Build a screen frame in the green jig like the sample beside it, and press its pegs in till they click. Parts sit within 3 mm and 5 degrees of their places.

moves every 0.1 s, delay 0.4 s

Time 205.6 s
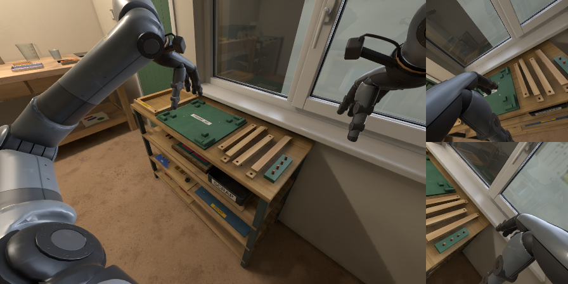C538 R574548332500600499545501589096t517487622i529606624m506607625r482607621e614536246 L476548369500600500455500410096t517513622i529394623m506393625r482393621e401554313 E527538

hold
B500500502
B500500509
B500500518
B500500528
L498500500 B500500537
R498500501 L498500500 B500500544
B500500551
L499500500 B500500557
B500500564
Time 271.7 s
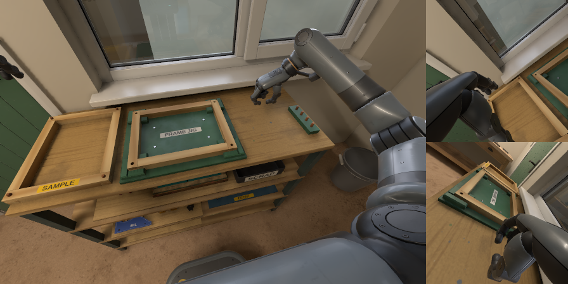C550 R547601385497600499400497499008t517529607i526564607m506544574r487540566e597565306 L389544322501600500525500403096t517513622i529394623m506393625r482393621e370550231 E486550

R541500512500511500500t501507498i500493497m500500499r500500499
R540500512500511500500t500499500i500501500
R538504512501510500500t500500501m500500501e500493502
R535510511501509500500t499499501i500504501m500500501
R527516508500506500500r500500501
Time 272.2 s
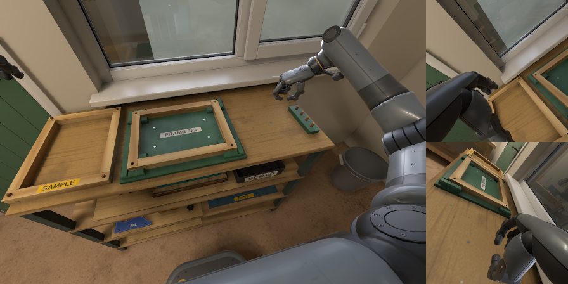C550 R570601391496600500402496519007t517529607i525562609m506544575r487540567e601563303 L389544322501600500525500403096t517513622i529394623m506393625r482393621e370550231 E486550

R516519505500503500500
R507517503
R502511501
R501505500
R500502499
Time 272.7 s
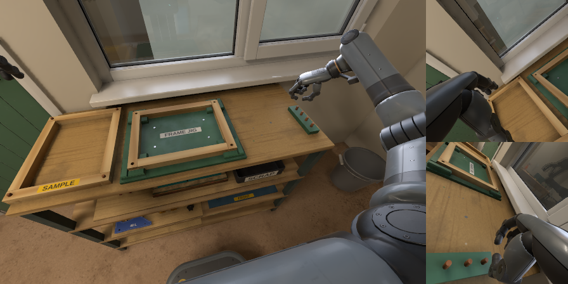C550 R587606397495600501406495534006t517530608i525562609m506544575r487540567e599561305 L389544322501600500526500403096t517513622i529394623m506393625r482393621e370550231 E486550

hold
hold
R500505500
R499510500500500499500
R499513499
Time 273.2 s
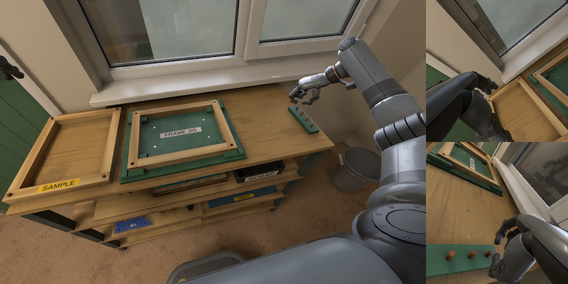C550 R588610397495600501406495534006t517530608i525562609m506544575r487540567e598563306 L389544322501600500525500403096t517513622i529394623m506393625r482393621e370550230 E486550

R500512500
R500509500
R500506500t500503500i500498500
Rt500505500i499495500
R500500500
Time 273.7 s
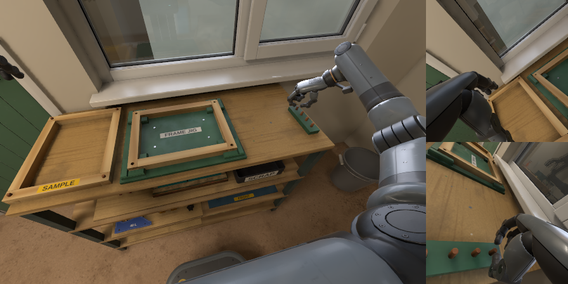C550 R588615397496600501406496534006t517530608i525562609m506544575r487540567e598565305 L389544322501600500525500403096t517513622i529394623m506393625r482393621e370550230 E486550

Rt500503500i499495500
R500498500t500502500i499495500
Rt501499499i500499499
Rt501501498i500498498m500500498r500500498
Rt501504497i500497497m500500497r500500497
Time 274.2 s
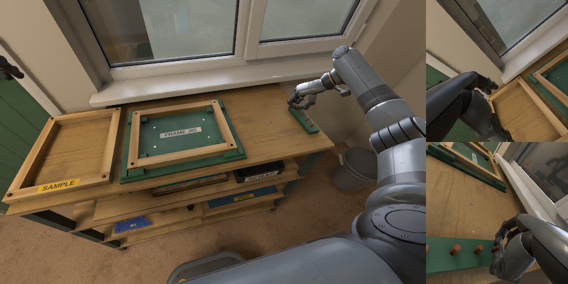C550 R588617397496600501406496534000t517534608i525558609m506544575r487540567e597566306 L389544322501600500526500403096t517513622i529394623m506393625r482393621e370550230 E486550

Rt501505498i500496498m500500497r500500497
R500499500t501506498i500495498m500500497r500500497
R500494499m500500497r500500497
R500487499m500500497r500500497
R499479499m500500497r500500497
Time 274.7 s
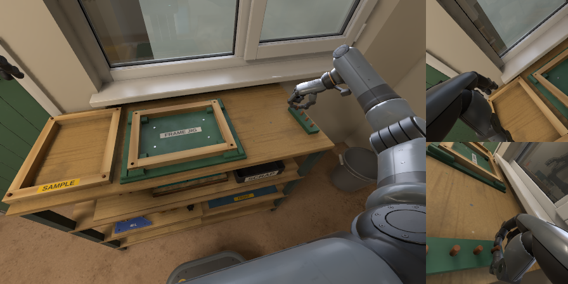C550 R588617397496600501406496534000t517535607i525556608m506544573r487540565e597565306 L389544322501600500526500403096t517513622i529394623m506393625r482393621e370550230 E486550

R497472498m500500497r500500497
R485474489500499500500
R471481479500498500500i500495498m500500497r500501498e523496476
R461491471500497500500e524497473
R456497468500496501500e520497475
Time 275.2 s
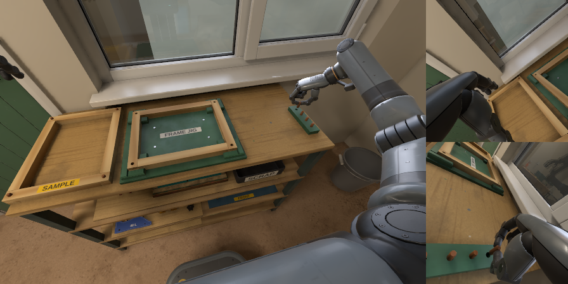C550 R588610397496600501406496534000t517535607i525555608m506544568r487540560e598564305 L389544322501600500526500403096t517513622i529394623m506393625r482393621e370550230 E486550

R454500467500496501500m500501498r500501499e516497478
R455501468499496501500e513495480
R455501468499496501500
R455500468500496501500
R456500468500496501500
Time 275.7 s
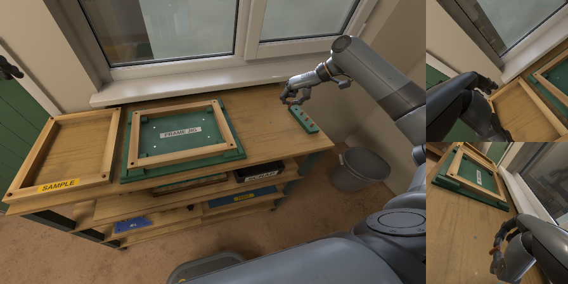C550 R570603384496600501405496530000t517535607i525555608m506544565r487541558e609561294 L389544322501600500525500403096t517513622i529394623m506393625r482393621e370550231 E486550

R456501468499496501500
R455500468499497500500
R455500468500497500500
R456500468500497501500e499498502
R457500469500497501500
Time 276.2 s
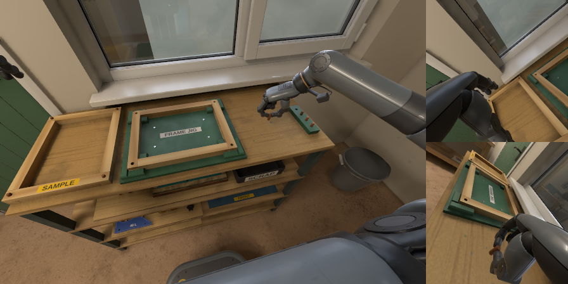C550 R546603366496600501403496523000t517535607i525555608m506545563r487542557e614559286 L389544322501600500526500403096t517513622i529394623m506393625r482393621e370550231 E486550

R462501472
R467502476
R476505483
R485509490
R493510495
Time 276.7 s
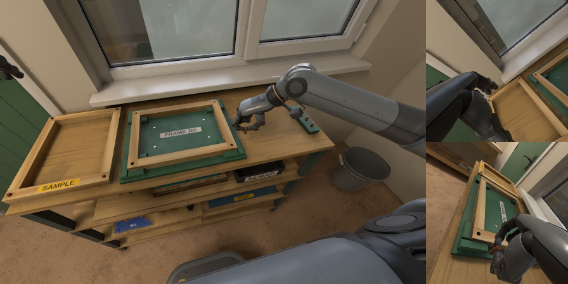C550 R522603349496600500402496518000t517535607i525555608m506545563r487542557e614558286 L389544322501600500526500403096t517513622i529394623m506393625r482393621e370550231 E486550

R498507498
R500505500
hold
R501502500
hold
